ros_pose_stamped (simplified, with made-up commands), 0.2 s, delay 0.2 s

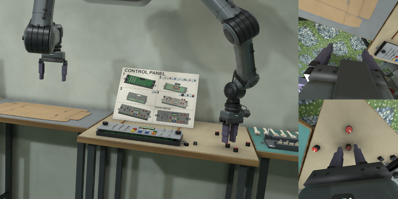R 128 -507 35, 0 0 -100, -60 80 0, 35. L 253 299 215, 0 0 -100, 0 -100 0, 94. Base. Camera -1247 -235 401, 99 5 -16, 7 -99 8
right_pose: {position: {x: 0.1282, y: -0.5073, z: 0.0353}, orientation: {x: 0.318, y: -0.948, z: -0.002, w: 0.001}}
right_gripper: {position: 0.0346}
left_pose: {position: {x: 0.2527, y: 0.2993, z: 0.2153}, orientation: {x: 1.000, y: 0.000, z: 0.000, w: 0.000}}
left_gripper: {position: 0.0940}
base: {forward: 0.0000, left: 0.0000, turn_left: 0.000}

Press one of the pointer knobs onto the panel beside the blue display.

right_pose: {position: {x: 0.1275, y: -0.5066, z: 0.0170}, orientation: {x: 0.323, y: -0.946, z: 0.002, w: -0.001}}
left_pose: {position: {x: 0.2528, y: 0.2996, z: 0.2154}, orientation: {x: 1.000, y: 0.000, z: 0.000, w: 0.000}}
